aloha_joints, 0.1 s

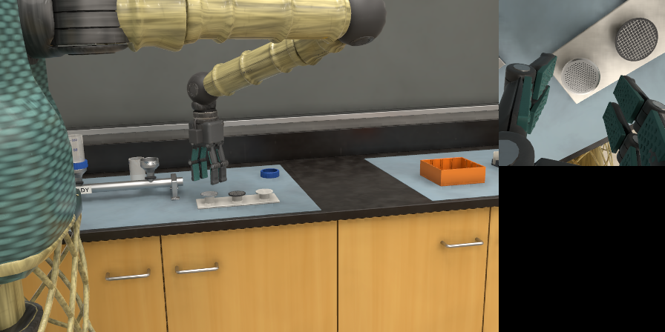R joints 89 71 69 119 79 72 94, 588 -385 983, 0 0 -100, -71 -71 1, 60. Torso joints 844. Base. Camera -891 -430 1357, 97 -4 -23, -5 -100 -4
[1.557, 1.248, 1.204, 2.077, 1.376, 1.248, 1.645, 0.53, 0.844, 0.000, 0.000, 0.000]

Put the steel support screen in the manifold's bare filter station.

[1.525, 1.226, 1.178, 2.055, 1.343, 1.199, 1.659, 0.53, 0.844, 0.000, 0.000, 0.000]
